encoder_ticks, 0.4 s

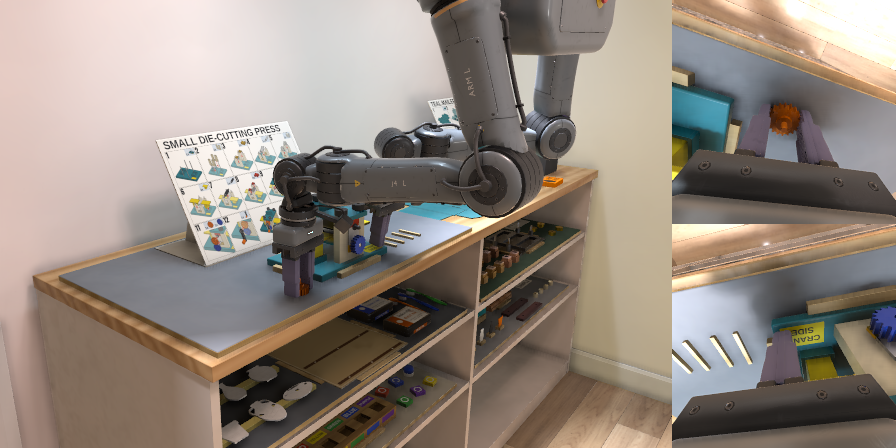R joints 1 14 -57 104 5 -87 54, 300 1 884, 17 0 -98, 0 100 0, 0. L joints -25 -1 2 113 9 -88 -3, 287 268 866, 1 0 -100, -14 99 0, 34. Torso joints 675. Base. Camera -420 1035 1307, 60 -74 -30, -78 -63 0
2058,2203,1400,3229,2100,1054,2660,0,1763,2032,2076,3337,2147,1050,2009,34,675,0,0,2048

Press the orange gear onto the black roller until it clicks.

2056,2205,1394,3212,2101,1071,2664,0,1560,2123,1927,3475,2252,1381,2051,0,673,0,0,2048
